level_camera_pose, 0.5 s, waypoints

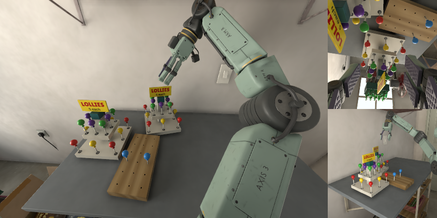R -2 129 446, -55 83 -11, 20 0 -98, 63. Base. Camera 472, 0 54 84, 100 0 0
R500532361445583489520500402063 B500500500

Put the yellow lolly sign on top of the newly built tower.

R500530353444582488520500402070 B499500500
